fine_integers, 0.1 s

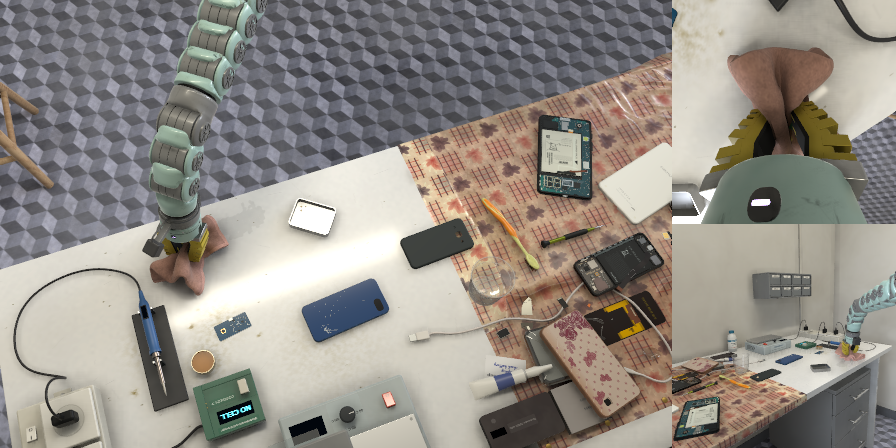R 774 11 25, 26 4 -97, 20 -98 1, 12. Camera 1085 455 1140, -39 -18 -91, -42 91 1
77358,1071,2475,-30850,-3085,-4123,1247

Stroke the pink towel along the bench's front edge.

77376,1109,2442,-30846,-3190,-4173,998
